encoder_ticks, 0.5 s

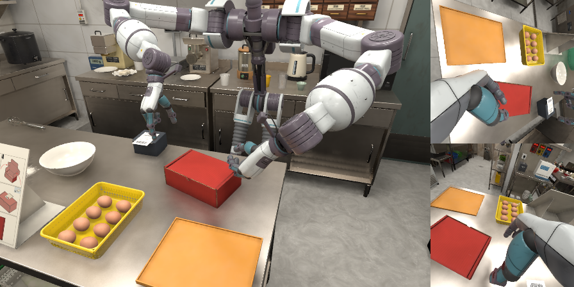R joints 127 54 -122 119 63 -54 90, 656 -171 1007, -14 25 -96, 97 -16 -18, 65, tips 21 1 153, 22 118 155, 8 54 93. L joints 106 44 -105 73 140 -67 39, 735 154 1002, -64 -71 -28, -56 19 80, 13, tips 21 -42 154, 30 -75 155, 5 -76 154. Torso joints 504. Base. Camera 1443 409 1464, -79 -37 -49, -41 91 -2
3497,2660,662,3406,2770,1437,3076,65,21,1,153,22,118,155,8,54,93,3253,2552,850,2881,3647,1283,2492,13,21,-42,154,30,-75,155,5,-76,154,504,0,0,2048

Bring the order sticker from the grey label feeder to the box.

3497,2743,665,3370,2916,1435,3113,35,21,22,153,22,98,155,8,54,93,3249,2519,873,2866,3607,1250,2292,12,22,-41,153,30,-74,155,5,-75,154,504,0,0,2048
